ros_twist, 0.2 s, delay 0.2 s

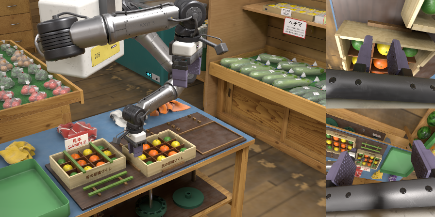R 537 -313 608, 0 0 -100, 0 -100 0, 94. L 199 1 103, 0 0 -100, -86 50 0, 28. Base. Camera 901 -1306 1019, -36 82 -44, 92 40 0

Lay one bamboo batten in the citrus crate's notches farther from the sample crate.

right_twist: {linear: {x: 0.000, y: 0.000, z: 0.000}, angular: {x: 0.00, y: 0.00, z: 0.00}}
right_gripper: {position: 0.094}
left_twist: {linear: {x: -0.047, y: -0.257, z: -0.047}, angular: {x: 0.00, y: 0.00, z: 0.00}}
left_gripper: {position: 0.028}
cmd_vel: {linear: {x: 0.000, y: 0.000}, angular: {z: 0.00}}
